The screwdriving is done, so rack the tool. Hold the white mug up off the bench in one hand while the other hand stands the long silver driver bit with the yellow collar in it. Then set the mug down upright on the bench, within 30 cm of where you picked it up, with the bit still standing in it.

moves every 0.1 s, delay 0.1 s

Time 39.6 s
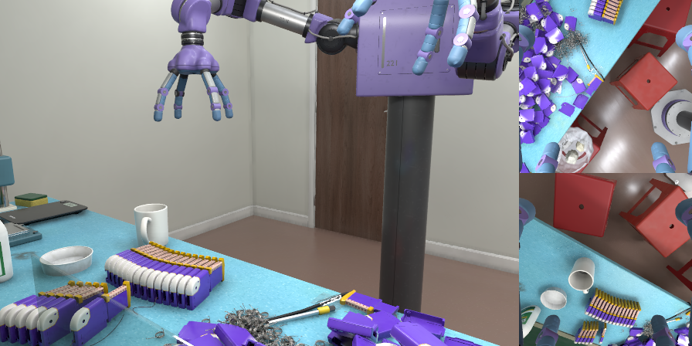C510 R452505522500600500562500421195t500390679i609500679m500609679r391500679 L552473418453588502442467575195t500610679i610500679m500390679r390500679

hold
Li503500499r497500499
Li513500495r487500495
Li523500489r477500489
Li529500483r471500483
Li523500484r477500484
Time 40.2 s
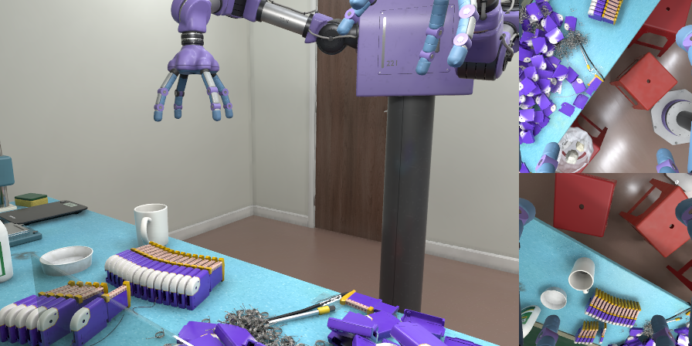C510 R452505522500600500562500421195t500390679i609500679m500609679r391500679 L552473418453588502442467575195t500610679i626500672m500390679r374500672

Li515500489r485500489
Li508500494r492500494
hold
Rt500501500i499500500m500499500r501500500 Lt500499500m500501500
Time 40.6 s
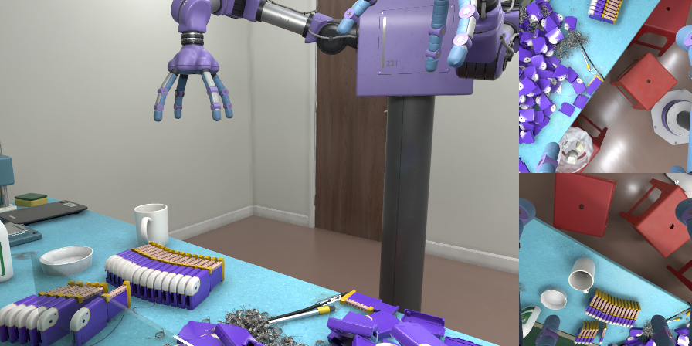C510 R452505522500600500562500421195t500390679i609500679m500609679r391500679 L552473418453588502442467575195t500610679i646500658m500390679r354500658

R499501499499498500500t500512500i488500500m500488500r512500500 L500503500t500488500m500512500
R497503498498494500500 L499506499m500512500
R494506497497488501500t500510500i489500500m500489500r511500500 L498512498t500489500m500511500
R492509495496483502500t500506499i490500499m500490499r510500499 L497517496501501500500t500494500m500511500
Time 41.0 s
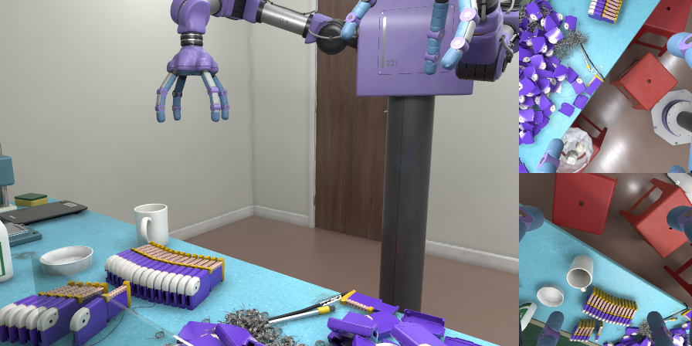C510 R451506521500600498567499425177t500401679i598500679m500598679r402500679 L552475418453588502442467575178t500599679i645500659m500401679r355500659

R491511493495479502500t500505500i489500500m500489500r511500500 L497523495t500495500m500511500
R490513493494476503500t500505500i489500500m500489500r511500500 L496527495501501500500t500495500m500511500
R490514493494474504500t500507500i488500500m500488500r512500500 L495531495500501501500t500494500m500511500
R490514492494474505500t500508500i496500500m500496500r504500500 L495532494500502501500t500493500m500511500
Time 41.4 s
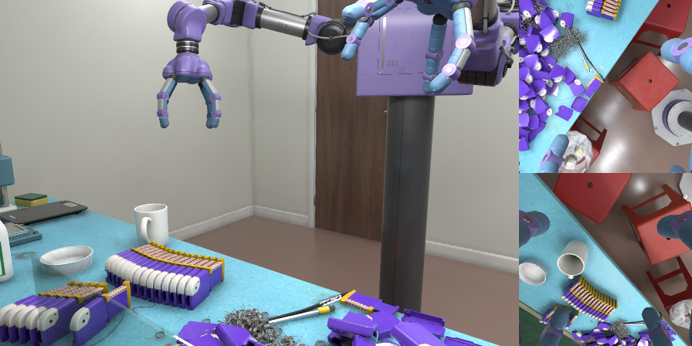C510 R447511518499599490587496451159t500408679i586500679m500586679r414500679 L550485416453588505443466575159t500592679i645500659m500413679r355500659

R490513491494475506500t500509500i496500500m500496500r504500500 L495533493499502501500t500492500m500511500
R490513492494475506500t500509500i497500500m500497500r503500500 L495533494499502502500t500492500m500511500
R490513493494475507500t500500501i493500500m500493500r507500500 L494532496498502502500t500492500m500512500
R491513492495475507500t500509501i478500499m500478499r522500499 L494533495498502502500t500492500m500512500
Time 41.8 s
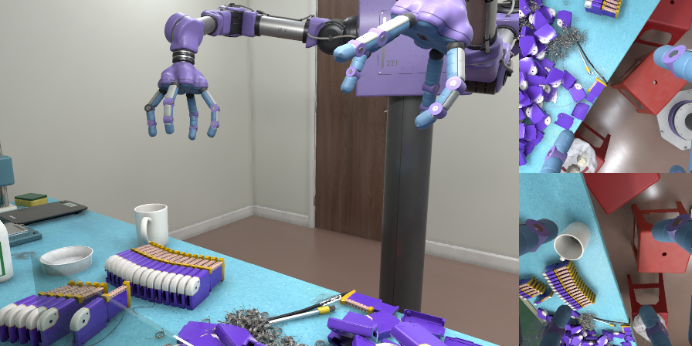C510 R443517515496598481599502488142t500419679i580500679m500580679r420500679 L548499413451587505447465577136t500582679i645500659m500426679r355500659

R491513492495475508500t500503500i499500500m500499500r501500500 L493533495498502503500t500492500m500512500
R491513492495476508500t500512499i489500499m500489499r511500499 L494533494497502503500t500492500m500512500
R492514492495476509500t500499499i511500500m500511500r489500500 L493532495496503503500t500492500m500512500
R492514492495476510500 L493532496496503504500t500489500m500512500
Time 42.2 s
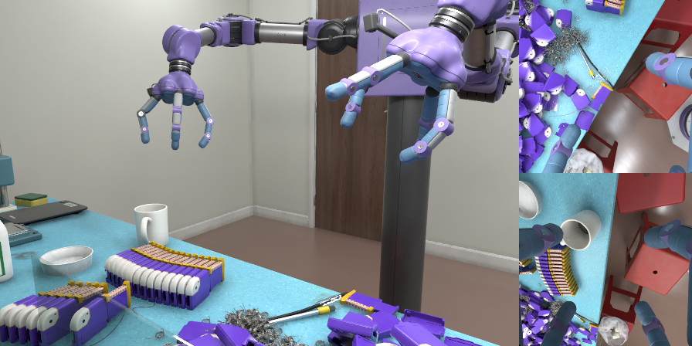C510 R439522511494596471596513524124t500426679i570500679m500570679r430500679 L545513411449586504451466580112t500572679i645500659m500440679r355500659

R493514492495476510500t500495500 L494533496496503504500t500488500m500513500
R493513492495476511500 L493532496495503504500t500488500m500513500
R493513492496476512500 L493533496495504504500t500487500m500513500
R494513493496477512500 L493533497494504505500t500487500m500513500
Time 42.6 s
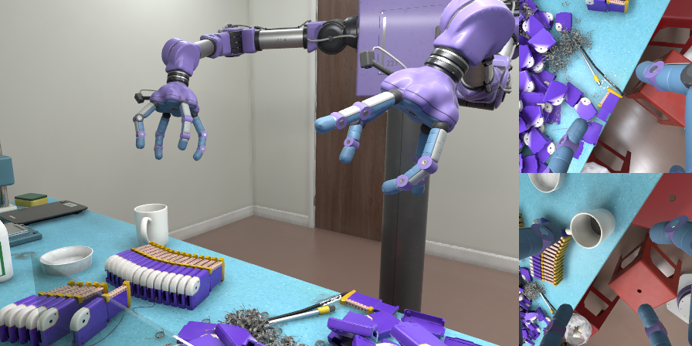C510 R436528507492592462578530556137t500422679i578500679m500578679r422500679 L542527409444583502457469585084t500558679i645500659m500455679r355500659

R495514493496477512500 L493533497494503505500t500487500m500506500
R495514493496477513500 L492532497493503505500t500487499m500506499
R495513492497478514500 L492533497493503505500t500487499m500504499
R495513492497478514500 L493533498492503506500t500498499
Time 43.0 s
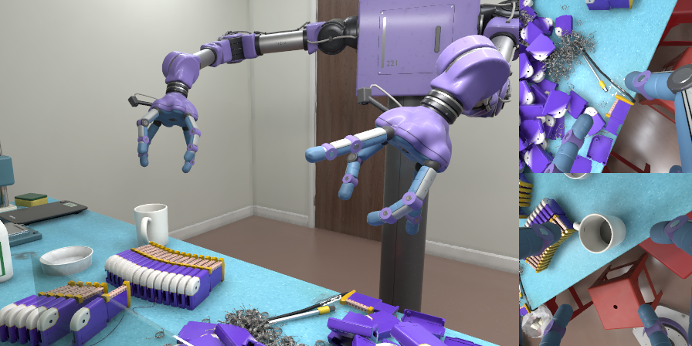C510 R433534504489588454547545576137t500422679i579500679m500579679r421500679 L538541408438579498464474590058t500542679i645500659m500465679r355500659

R496514492497478515500 L493532498491503506500t500494497i499500501m500514495r501500500
R497513493498479516500 L493533498491503507500t500496500i501500499m500501500r499500499
R498513493498479516500 L493531498491502507500t500497501r498500498
R497513493498479516500 L494531499490501507500t500499502i502500498
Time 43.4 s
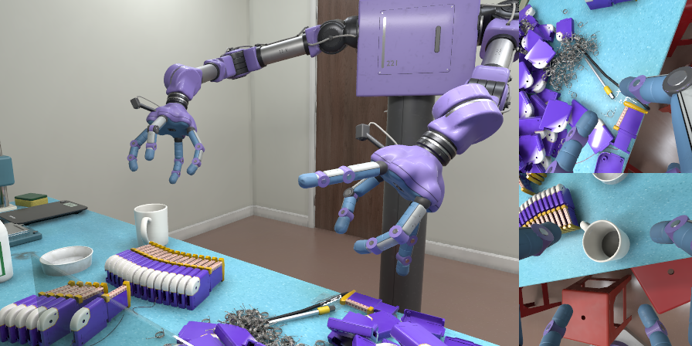C510 R432539501486584447509554583137t500422679i579500679m500579679r421500679 L535555406431572492471483594043t500535678i644500659m500472677r358500661

R498513494498480516500 L494528499490500507500t500499500m500501500
R499512493498480517500 L496527499490500506500t500490496i499500501m500515494r500500499
R499512494498481517500 L498523498491499505500t500499500i502500498m500501500r497500497
R499511494499483516500 L499519498493498505500t500494498i500500499m500506497r499500499
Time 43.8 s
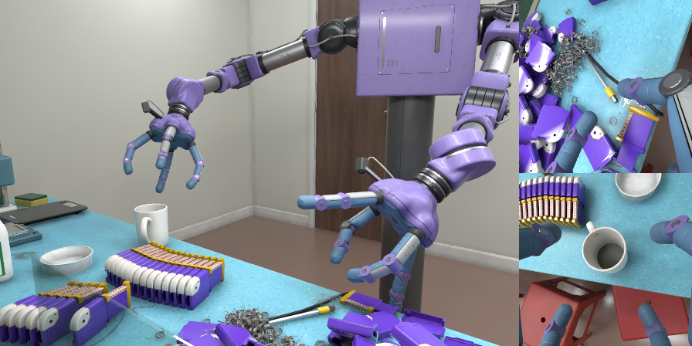C510 R431544498484578440470554579137t500422679i579500679m500579679r421500679 L532567405425564483473494596035t500530677i643500660m500475676r359500662

R500509496499486513500 L499514498495498504500t500503502i503500497m500490503r495500496
R501507496499490509500 L500510499496499502500i504500496
R500504498500495505500 L500506500497499501500i503500497m500493503
Li503500497r496500496
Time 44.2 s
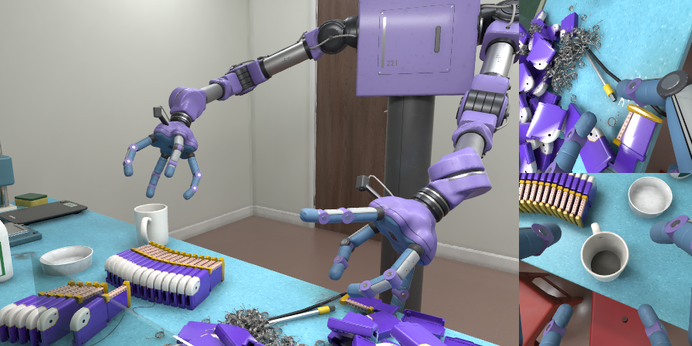C510 R431548496482574436447548570137t500422679i579500679m500579679r421500679 L532572405423559477471500596043t500532678i642500661m500469678r357500660

Lm500499501
R500500500500500500500 Li503500497
L500500500i503500497r496500496
Li506500495m500501500r497500497
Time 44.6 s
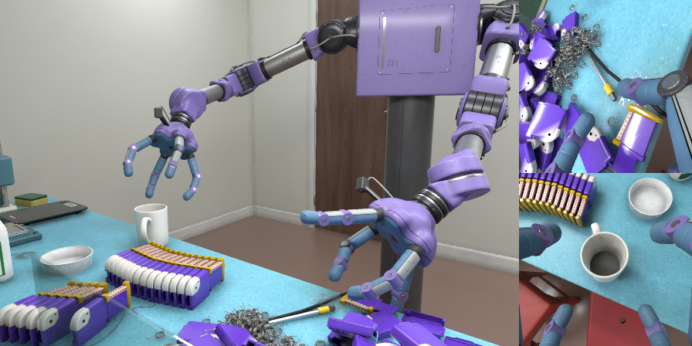C510 R431548496482575436446547570137t500422679i579500679m500579679r421500679 L532572404423559476471500596045t500532678i639500663m500467679r357500661

L498501499500499500500t500489500i507500494m500512500
L494504498500498501500
L490506498500497501500t500489500m500511499
L490507497500497501500t500493497i499500500m500512494r497500497
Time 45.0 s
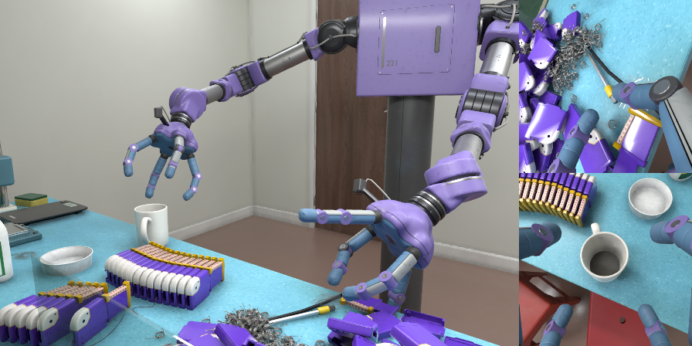C510 R431548496482575436446547570137t500422679i579500679m500579679r421500679 L530573404423558475469500595027t500523679i645500658m500476679r358500661

L489506497500496501500t500499500i501500499m500502499r496500496
L490507497500494501500t500493496i499500501m500512494r498500498
L490508498499493501500t500487493i497500502m500518490r501500501
L491508498499492501500t500502501i503500497m500496502r495500495
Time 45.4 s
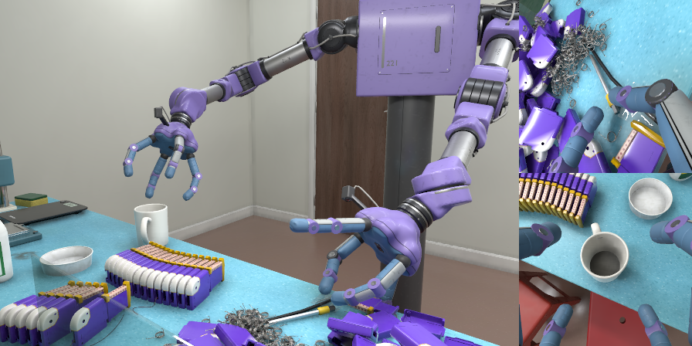C510 R431548496482575436446547570137t500422679i579500679m500579679r421500679 L526576402424557469462499593011t500517676i643500660m500486675r360500663

L494506499500493501500t500500501i501500499m500499501r496500496
L497502500t500509505i505500496m500487507r494500494
Lt500499500i499500500m500501500r496500496
Lt500504502i501500499m500494503r491500492
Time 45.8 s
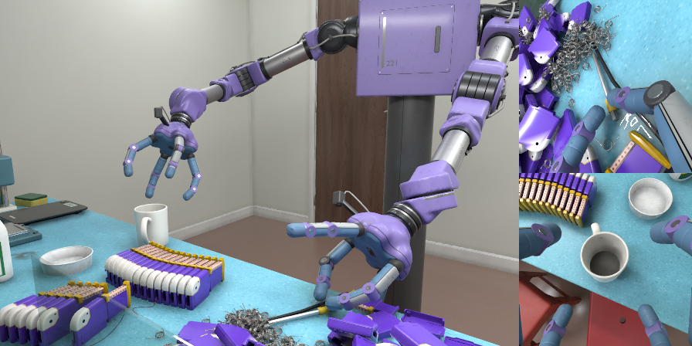C510 R431548496482575436446547570137t500422679i579500679m500579679r421500679 L524578402426556463455499589013t500517677i645500658m500485676r361500663

Lt500504501i501500499m500494502
L500501500499499499500t500505502r492500493
L500502500r497500497
L500503500499498500500
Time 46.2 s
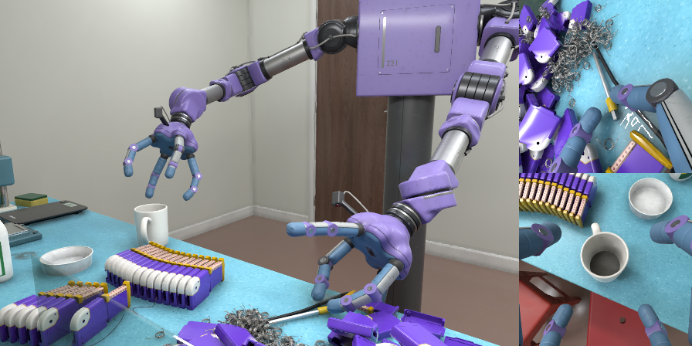C510 R431548496482575436446547570137t500422679i579500679m500579679r421500679 L524578402426556462455500589023t500521679i646500658m500479678r353500657

L500503499499497501500r501500501
L500504501
L500503501500498500500
L500502500
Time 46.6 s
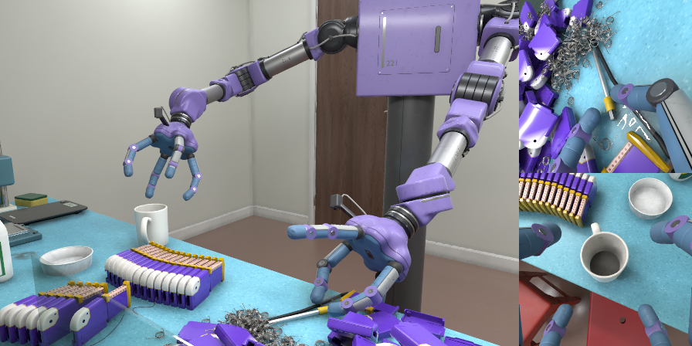C510 R431548496482575436446547570137t500422679i579500679m500579679r421500679 L524580402427555460452501588024t500522679i646500657m500478678r354500657

L500502501500498500500
R500500500 L500503500500498500500
R500500500 L500500500500500500500
hold
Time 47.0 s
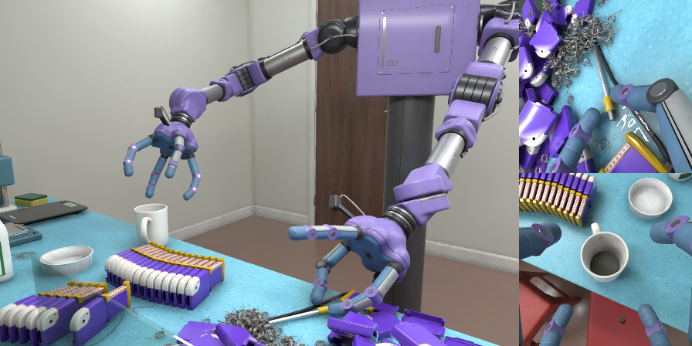C510 R431548496482574436446547570137t500422679i579500679m500579679r421500679 L524580402428555458450500587024t500521679i646500657m500478678r354500658

hold
hold
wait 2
R500507499 L500499500t500495499m500504500
R500515498 L500499500500501499500t500494500
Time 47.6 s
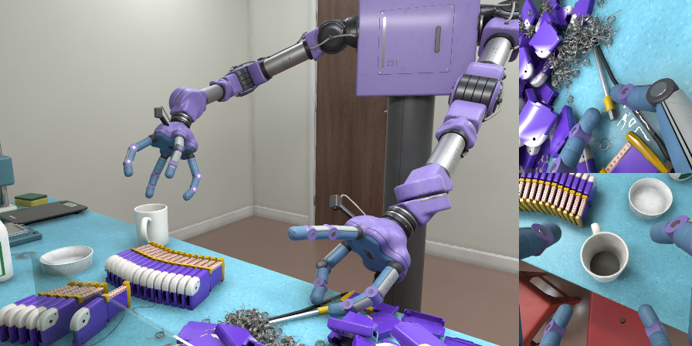C510 R431548496482575436446547570137t500422679i579500679m500579679r421500679 L524580402428555458450500587024t500522679i646500657m500478678r354500658

R500523498 Lm500504500
R499528497 L500499500500501500500t500495500m500505500
R499530497 Lt500495500m500505500
R499528497 Lt500495500m500505500
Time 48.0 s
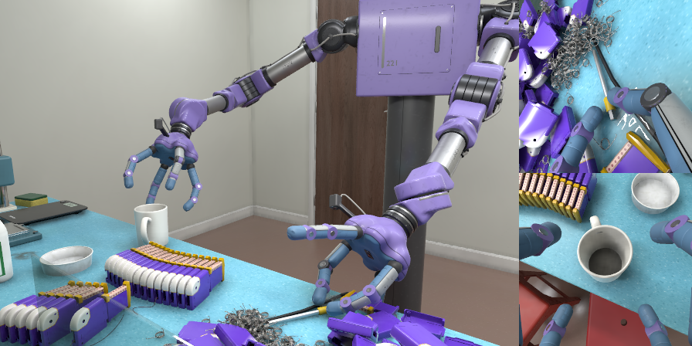C510 R431557495482575436446547570137t500422679i579500679m500579679r421500679 L524579402427556459452501587014t500516679i646500657m500482679r354500658

R500524498 Lt500495500m500505500
R500518498 Lt500495500m500505500
R500515499 Lt500495500m500505500
R499513499 Lt500498499m500503498
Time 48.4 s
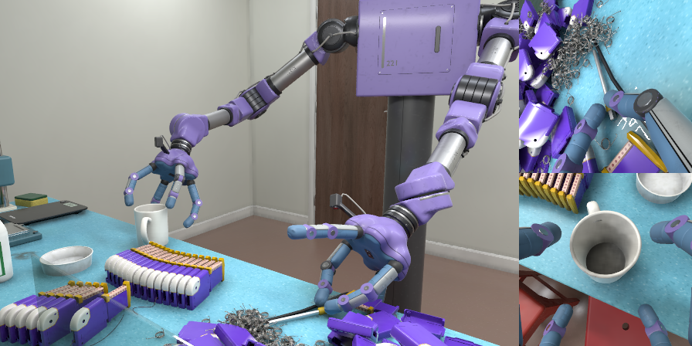C510 R431567494482574436446547570137t500422679i579500679m500579679r421500679 L524579402427556459452501588003t500510679i646500657m500487679r354500658

R500508499 Lt500497497i495500504m500505496r503500502
Li493500506m499503497r505500504
R500500500 Lt500496498i492500506m499505498r506500505
Lt500496499i492500506r508500506
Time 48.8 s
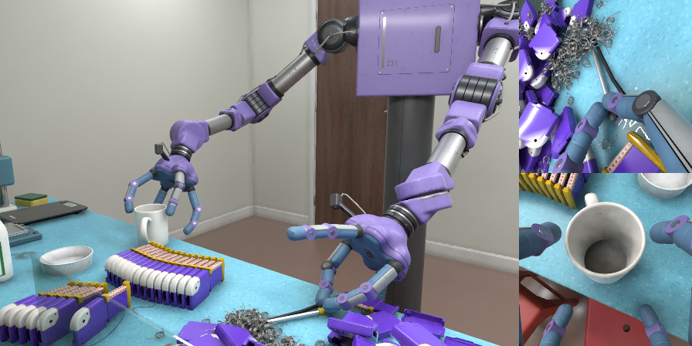C510 R431570493482574436446547570137t500422679i579500679m500579679r421500679 L524579402427555460452501588000t500508678i642500660m501491677r357500660

Li494500505
Lt500500499i499500501m499501499r502500502
L500501500t500506500i506500495m499495500r494500496
Lt500511501i510500492m499491501r491500492
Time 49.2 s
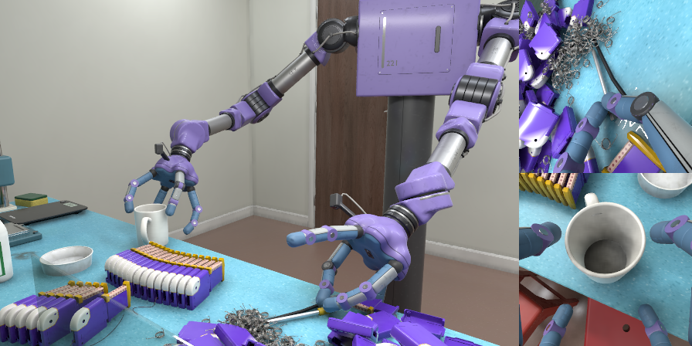C510 R430570493482574436446547570137t500422679i579500679m500579679r421500679 L524579402427555460452501588000t500507679i636500666m501491678r364500665

Li509500492m499490501
Lt500506500m499491501r495500496
Li502500498m499494501r497500497
Lm499498501r497500497
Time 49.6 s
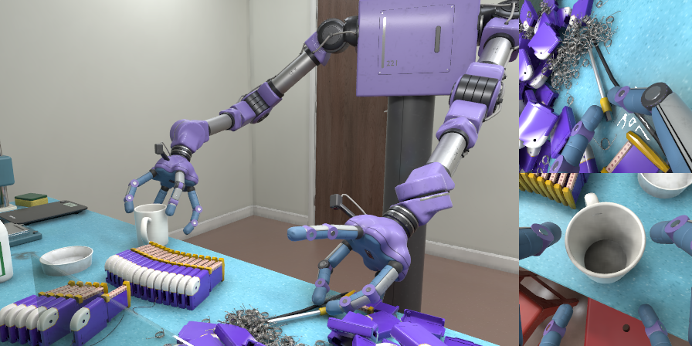C510 R430570493482575436446547570137t500422679i579500679m500579679r421500679 L524579402427556460452501588016t500518679i644500659m500482678r359500662

Lm500501500r495500496
L500501499501499500500m500502500r497500497
L500502499501498500500r497500497
L500502499500497501500r495500496
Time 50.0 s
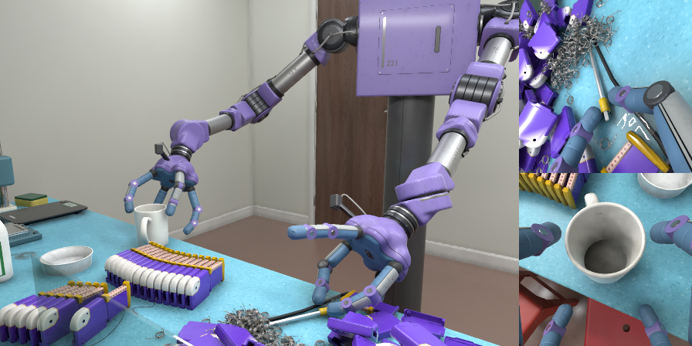C510 R430570493482575436446547570137t500422679i579500679m500579679r421500679 L524580402428556459451500587018t500518678i646500657m500480679r358500662

L500503500500497501500r497500497
Lr497500497
Lr495500496
Lr492500493
